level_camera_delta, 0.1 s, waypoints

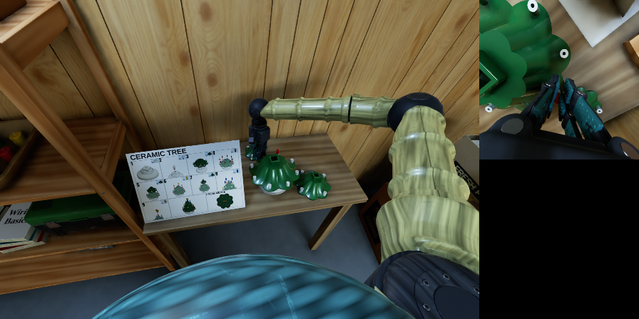R 92 743 679, 6 99 -11, -69 12 71, 11. Base. Head -19 49. Camera 847, 0 76 65, 100 0 0

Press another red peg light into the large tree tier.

R500504500502499502489 B500500500 E501500
